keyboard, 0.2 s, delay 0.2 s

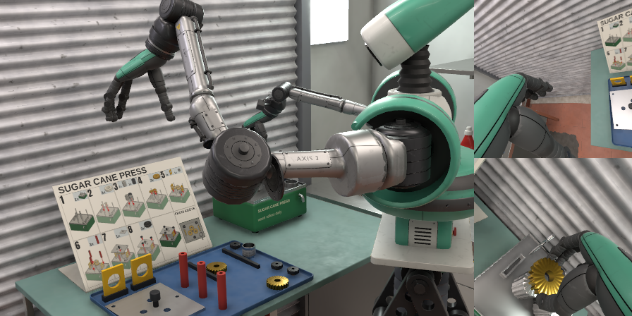R 37 481 1855, 0 100 -1, -82 1 57, 47, tips 15 14 124, 24 77 125, 6 76 125, -10 42 56, -22 42 51. L -195 213 1128, 0 100 0, 95 0 -33, 96, tips 15 12 123, 21 -106 124, 4 -106 125, -13 -107 122, -28 -104 102. Base. Camera 739, -1 26 96, 100 4 0

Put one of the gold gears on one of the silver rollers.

R> x15
